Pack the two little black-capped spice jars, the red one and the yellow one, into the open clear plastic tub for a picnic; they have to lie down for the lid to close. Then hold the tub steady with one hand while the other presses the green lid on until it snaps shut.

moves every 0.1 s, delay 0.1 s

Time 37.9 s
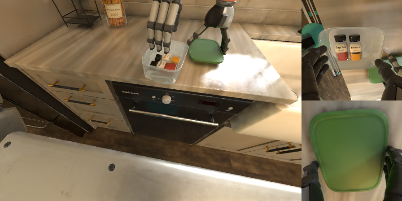C555 R560559366500600500598500482126t500419642i523578644m500578644r477578644e608517300 L510535336504600508548491587103t500561645i523440647m500440647r477440647e428479309

R500461500 L492493500512514500500
R499460500 L492493500512514501500
R500463500 L491493500512514501500
R500473500e488482496 L491494500512514500500
R500483500e491484495 L491494501512513500500
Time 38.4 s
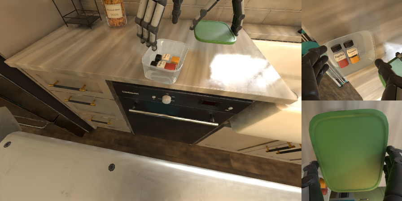C555 R560539366500600500598500482126t500419642i523578644m500578644r477578645e602509300 L506531336508595529570474567103t500561645i523440647m500440647r477440647e419477305

R500491500e495491497 L492495501510511500500
L495496500507509500500
L498498500504505500500
hold
hold
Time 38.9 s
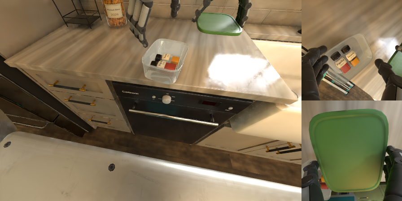C555 R560534366500600500598500482126t500419642i523578644m500578644r477578645e600504298 L503528337515589542580464547103t500561645i523440647m500440647r477440647e411476302

hold
hold
B500496506
B500488517
B499479529
B499470540
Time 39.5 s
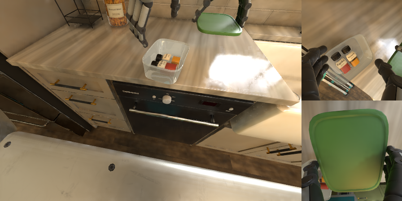C555 R560534366500600500598500482126t500419642i523578644m500578644r477578645e600504298 L503528337515589542580464548103t500561645i523440647m500440647r477440647e412476301

B499463550
B496456558
B493451565
B490446571
B487444575
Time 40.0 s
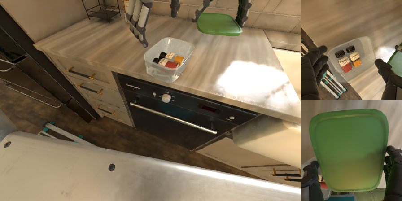C555 R560535366500600500598500482126t500419642i523578644m500578644r477578645e600504298 L503528337515590542580464548103t500561645i523440647m500440647r477440647e411476301

B484443577
B480445577
B477448575
B477452570
B476458564
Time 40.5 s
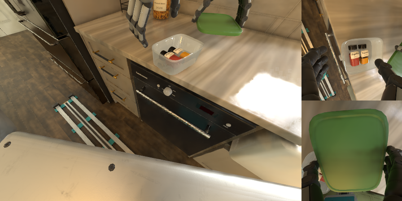C555 R560534366500600500598500482126t500419642i523578644m500578644r477578645e599504298 L503528337515589542580464548103t500561645i523440647m500440647r477440647e411476302

B476464557
B480471549
B483478539
B487485527
B493492515
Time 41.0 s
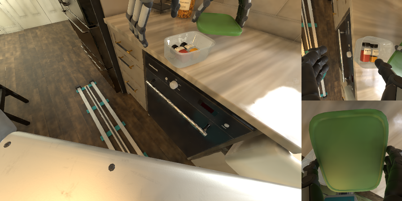C555 R560534366500600500598500482126t500419642i523578644m500578644r477578645e599504299 L503528337515589542580464547103t500561645i523440647m500440647r477440647e411476300

hold
hold
hold
hold
hold
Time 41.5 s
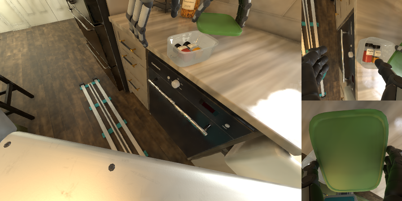C555 R560535366500600500598500482126t500419642i523578644m500578644r477578645e600504298 L503528337515590542580464548103t500561645i523440647m500440647r477440647e411476301

Lt500501500i500499500r500499500
Lt500504501i500490499m500497501r500489499
Lt500509501i500479495m500492501r500479495
Lt500511501i500467489m500488500r500467489
Lt500510499i500469485m500489499r500469485
